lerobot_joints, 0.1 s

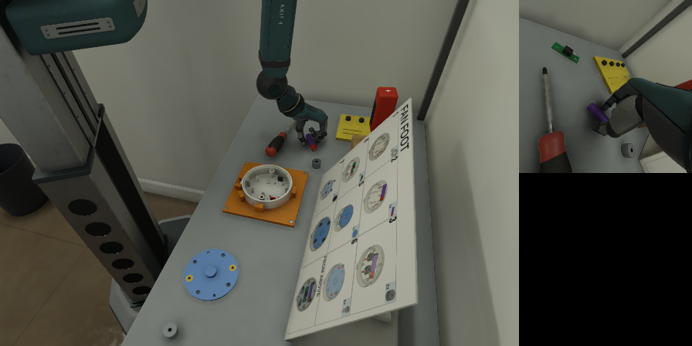R joints 4 83 103 -43 -6, 513 -17 16, 0 -6 -100, 100 2 0, 15, tips 15 26 125, 16 68 126, 7 43 74. Torso joints 856. Base. Camera 248 -704 632, 11 69 -71, 98 -21 -5
{"j1.pos": 3.6, "j2.pos": 83.5, "j3.pos": 102.6, "j4.pos": -43.2, "j5.pos": -5.9, "grip.pos": 16, "thumb_x.pos": 14.8, "thumb_y.pos": 25.8, "thumb_z.pos": 124.9, "index_x.pos": 15.7, "index_y.pos": 68.4, "index_z.pos": 125.7, "middle_x.pos": 6.5, "middle_y.pos": 43.1, "middle_z.pos": 74.2, "t1.pos": 856.2, "forward.pos": 0.0, "left.pos": 0.0, "turn_left.pos": 0.0}

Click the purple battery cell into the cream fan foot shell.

{"j1.pos": 4.2, "j2.pos": 82.5, "j3.pos": 103.6, "j4.pos": -43.1, "j5.pos": -6.0, "grip.pos": 16, "thumb_x.pos": 14.8, "thumb_y.pos": 24.8, "thumb_z.pos": 124.9, "index_x.pos": 15.6, "index_y.pos": 68.8, "index_z.pos": 125.7, "middle_x.pos": 6.5, "middle_y.pos": 43.2, "middle_z.pos": 74.4, "t1.pos": 856.3, "forward.pos": 0.0, "left.pos": 0.0, "turn_left.pos": 0.0}
